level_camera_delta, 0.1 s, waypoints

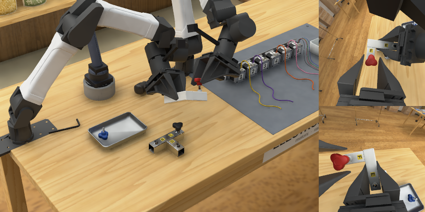R 69 841 1171, 26 45 -85, -82 -36 -44, 25. L 119 811 1204, -35 53 -77, -51 59 63, 40. Camera 986, 1 60 80, 100 -2 0

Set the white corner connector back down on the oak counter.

R500500500500500500490 L500498501504555452501
